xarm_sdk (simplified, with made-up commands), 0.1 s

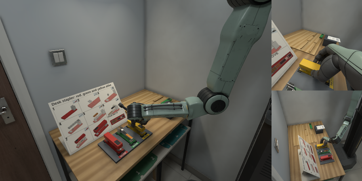R 470 149 845, 43 0 -90, 3 -100 2, 26, tips 21 33 148, 31 79 150, 8 78 149, -13 52 68. Base. Camera -30 630 1383, 66 -63 -41, -70 -71 -2
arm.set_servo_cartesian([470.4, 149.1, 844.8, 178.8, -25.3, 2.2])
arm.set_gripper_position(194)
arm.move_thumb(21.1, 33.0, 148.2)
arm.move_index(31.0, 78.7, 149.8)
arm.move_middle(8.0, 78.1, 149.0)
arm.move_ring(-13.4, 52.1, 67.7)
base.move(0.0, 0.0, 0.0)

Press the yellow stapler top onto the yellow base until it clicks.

arm.set_servo_cartesian([471.3, 148.6, 843.3, 178.9, -24.9, 1.9])
arm.set_gripper_position(202)
arm.move_thumb(21.3, 33.2, 148.7)
arm.move_index(30.8, 79.6, 149.8)
arm.move_middle(8.1, 79.1, 148.9)
base.move(-0.1, 0.0, 0.0)
